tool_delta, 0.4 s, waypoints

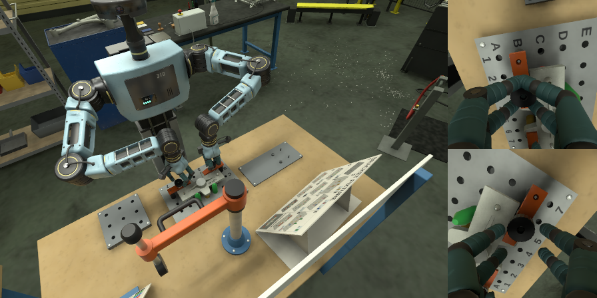R -216 758 529, 0 100 0, -89 0 46, 42, tips 19 -29 131, 19 29 131, -19 30 131, -19 -29 131. L -89 759 601, 0 100 -1, 40 0 -91, 0, tips 20 1 126, 19 -5 128, -19 -11 130, -19 15 131. Base. Camera 862, -4 74 67, 100 5 0

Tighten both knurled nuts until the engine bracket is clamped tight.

R501501500500500500501t500499500i500500500m500500500r500500500 L498500498500501620500t498497498i500514492m500519490r500475488 B500500500
